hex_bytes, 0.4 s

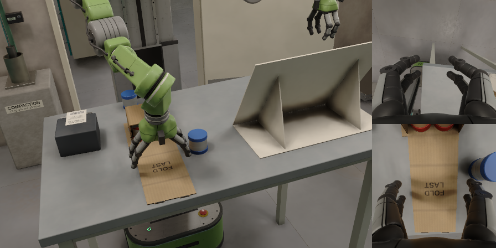R -116 588 826, -8 95 30, 97 0 25, 126, tips 18 -74 147, 18 74 147, -18 74 146, -18 -74 146. L 499 496 1442, 0 100 0, 38 0 -92, 57, tips 19 36 146, 18 -36 146, -18 -37 146, -18 37 146. Base. Camera 635, -4 52 86, 100 8 0

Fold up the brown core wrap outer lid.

7967FB91F8008008000008008008008008008008008008008008008008008008008008008008CE800800800800800800800800800800800800800800800
